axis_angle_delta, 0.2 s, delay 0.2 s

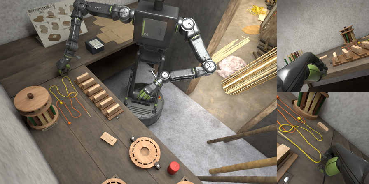R 392 -572 24, 0 1 -100, 80 -60 0, 4, tips 15 33 124, 16 62 125, 6 44 74, -10 40 66, -21 39 60. L 497 5 74, 40 -49 -78, -77 29 -57, 0, tips 16 -42 124, 24 -50 125, 6 -50 125, -10 -41 60, -22 -40 55. Base. Camera 1202 59 1001, -63 -6 -77, -20 97 9

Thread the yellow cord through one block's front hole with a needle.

right position: 1.8 1.5 4.4; rotation: 0.03 0.00 -1.00 5.2; gripper: 0.6; thumb: 0.0 -0.1 0.0; index: 0.0 0.1 0.1; middle: 0.0 0.0 0.0; ring: 0.0 0.0 0.0; little: 0.0 0.0 0.0
left position: 0.0 0.0 0.0; thumb: 0.0 -0.2 -0.2; index: 0.0 0.2 -0.1; middle: 0.0 0.1 -0.1; little: 0.0 0.0 0.0
base: 0.0 0.0 0.0
